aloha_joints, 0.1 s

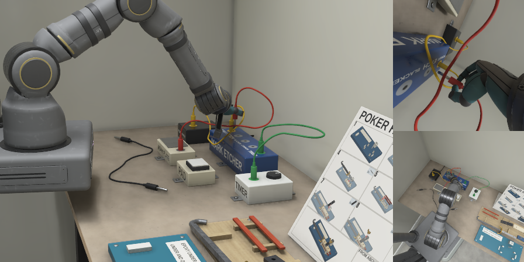R joints -16 51 4 96 -62 -53 -47, 561 311 127, 83 44 -36, -46 89 3, 3, tips 16 26 90, 15 47 91, 6 38 52. Torso joints 586. Base. Camera 222 -1377 558, 13 95 -27, 99 -13 1
[-0.276, 0.891, 0.063, 1.675, -1.090, -0.923, -0.824, 0.04, 0.016, 0.026, 0.090, 0.015, 0.047, 0.091, 0.006, 0.038, 0.052, 0.586, 0.000, 0.000, 0.000]

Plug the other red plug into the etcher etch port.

[-0.282, 0.929, 0.059, 1.652, -1.070, -0.925, -0.876, 0.00, 0.017, 0.033, 0.087, 0.017, 0.040, 0.087, 0.006, 0.038, 0.053, 0.586, 0.000, 0.000, 0.000]
